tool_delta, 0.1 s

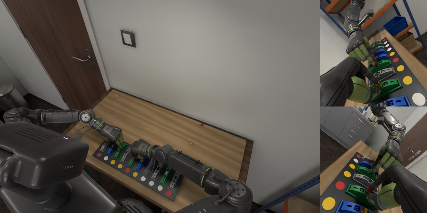R -136 812 401, -28 94 17, -82 -33 46, 0, tips 16 37 124, 16 56 126, 6 45 64, -10 42 57, -22 41 52. L -226 811 449, 27 95 -15, -87 31 38, 0, tips 16 -36 124, 17 -55 126, 7 -44 64, -10 -42 58, -21 -41 52. Base. Camera 883, -1 74 67, 100 1 0

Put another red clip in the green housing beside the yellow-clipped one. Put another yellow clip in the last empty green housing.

R501500501505501499500t501508498i501490497m500500500r500499500l501499501 L501501501495500500500t501492498i500508497m500500500r500500500l501501501 B500500500
